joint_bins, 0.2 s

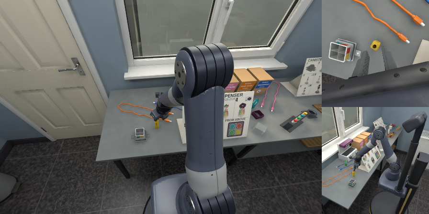R joints -12 36 104 16 23 -34, 496 114 129, 28 16 -95, 52 -85 1, 30. Torso joints 531. Base. Head -6 49. Camera 19 146 774, 66 -7 -75, -10 -99 0

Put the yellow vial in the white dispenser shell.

127 140 125 134 118 122 70 128 128 128 128 128 128
